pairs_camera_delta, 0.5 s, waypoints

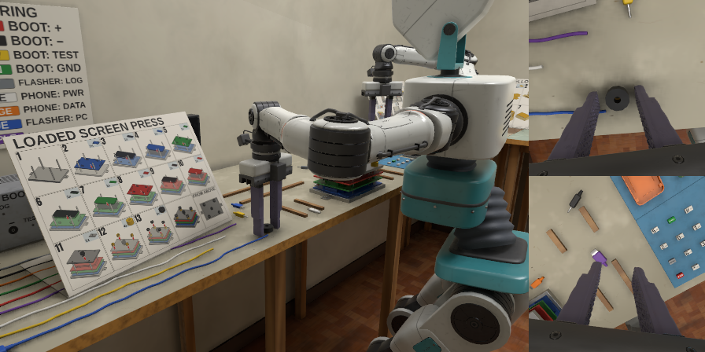R 409 -168 1409, 1 96 29, 100 -3 6, 40. L 6 118 921, 1 96 28, 67 -22 71, 46. Base. Camera 390, -1 -96 -28

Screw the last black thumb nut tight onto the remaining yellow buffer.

R: position x=+0 y=+0 z=+0 | L: position x=+0 y=-5 z=-1 rotation rx=+0.0 ry=+0.0 rz=+0.0 grip=-24 | base forward=+0 left=+0 turn_left=+0.0
